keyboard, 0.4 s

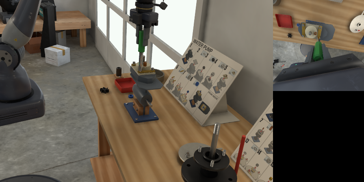R 37 356 1186, -1 100 0, 69 1 -72, 25. Base. Camera 700, 2 43 90, 100 -4 0

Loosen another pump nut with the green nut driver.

> i1 q51 x25
